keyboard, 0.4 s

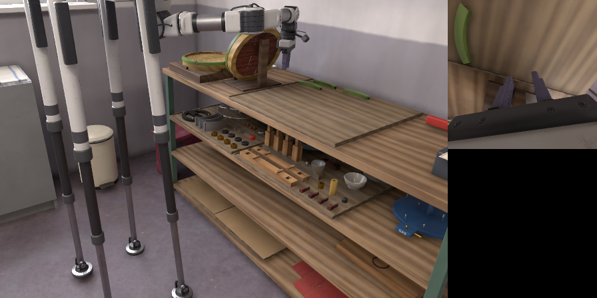R 287 415 1713, 0 100 1, -40 0 -92, 36. Base. Camera 1365, 1 44 90, 100 -2 0

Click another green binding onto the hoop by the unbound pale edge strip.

B 22 -45 0.0
